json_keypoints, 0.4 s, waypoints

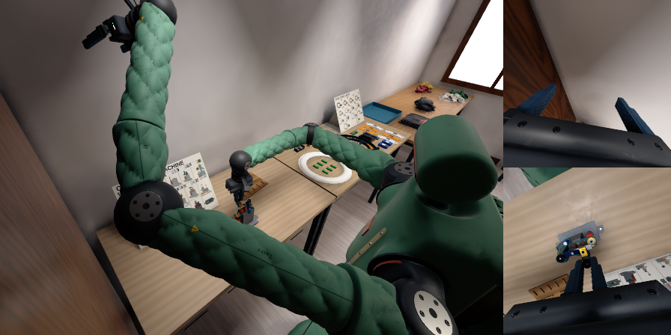R 661 -115 184, 0 0 -100, 48 88 0, 14. L 1007 77 788, 87 18 -47, 7 -97 -24, 110. Base. Camera 297 570 950, 33 -73 -60, -89 -46 6
{"right": {"points": [661.0, -115.4, 304.1, 653.2, -130.4, 184.1, 669.6, -100.4, 184.2]}, "left": {"points": [902.8, 55.4, 843.6, 1011.5, 13.6, 772.4, 1002.4, 139.6, 803.2]}, "base": [0.0, 0.0, 0.000]}

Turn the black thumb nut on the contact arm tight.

{"right": {"points": [661.6, -115.3, 304.6, 647.0, -118.4, 184.6, 676.6, -112.1, 184.7]}, "left": {"points": [902.9, 55.7, 843.5, 1011.5, 13.9, 772.2, 1002.4, 139.9, 802.9]}}
